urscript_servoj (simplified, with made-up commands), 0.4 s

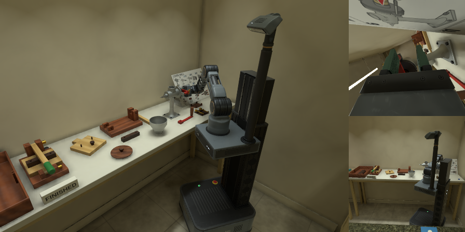R joints 98 54 81 80 89 -33, 168 -536 144, 99 -3 -13, -12 22 -97, 42. Torso joints 512. Base. Camera 674 1051 745, -25 -86 -44, -96 28 2
servoj([1.7166, 0.9389, 1.4209, 1.3936, 1.5582, -0.5746])
rq_move(140)
set_torso([0.512])
set_base([0.000, 0.000, 0.0000])

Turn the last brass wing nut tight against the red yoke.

servoj([1.7499, 0.8455, 1.5443, 1.3670, 1.5756, -0.6103])
rq_move(141)
set_base([0.000, 0.000, -0.0002])
